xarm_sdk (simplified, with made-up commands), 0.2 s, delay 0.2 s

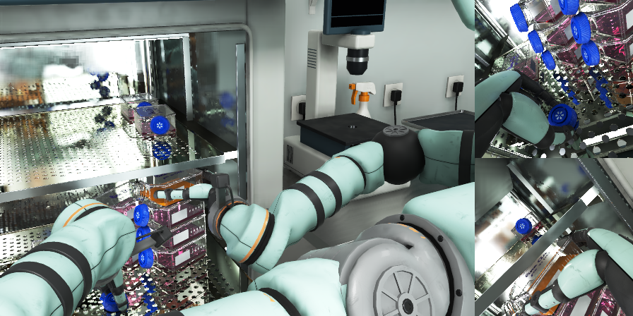R 464 262 1121, 72 69 0, 69 -72 0, 81, tips 13 0 106, 18 96 100, 4 97 101. L 391 385 992, 9 -24 -97, -96 -27 -2, 16, tips 13 -20 104, 13 -60 106, 6 -38 52. Camera -210 462 1416, 85 -40 -34, -43 -90 -2
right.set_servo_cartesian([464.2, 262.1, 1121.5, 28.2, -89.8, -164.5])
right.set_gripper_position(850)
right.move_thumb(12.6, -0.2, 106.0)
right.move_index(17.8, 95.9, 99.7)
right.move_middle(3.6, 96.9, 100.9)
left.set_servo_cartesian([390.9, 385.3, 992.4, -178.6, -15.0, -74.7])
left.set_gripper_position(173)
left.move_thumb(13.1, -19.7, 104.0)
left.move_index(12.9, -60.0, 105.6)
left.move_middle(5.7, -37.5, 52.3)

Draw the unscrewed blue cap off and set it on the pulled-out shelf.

right.set_servo_cartesian([464.6, 262.4, 1121.3, 32.7, -89.8, -168.9])
right.set_gripper_position(727)
right.move_thumb(13.2, 29.8, 106.0)
right.move_index(17.4, 80.9, 104.0)
right.move_middle(3.8, 85.7, 103.0)
left.set_servo_cartesian([391.2, 385.6, 989.7, -178.4, -14.9, -74.7])
left.set_gripper_position(16)
left.move_thumb(12.1, -32.7, 101.0)
left.move_index(14.6, -45.1, 102.0)
left.move_middle(5.7, -37.6, 52.2)
